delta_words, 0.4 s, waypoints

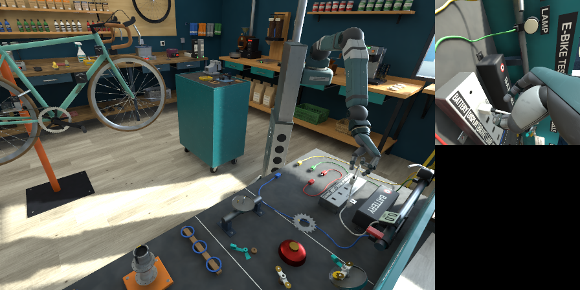R 566 496 703, -49 79 -36, 58 -2 -82, 17, tips 15 24 124, 15 70 125, 7 43 74. Base. Camera 597, 1 49 87, 100 -2 0

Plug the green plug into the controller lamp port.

R left 10 up 78 away 25 tipnear 2 cw 1 close 1t500500500i500499500m500500500
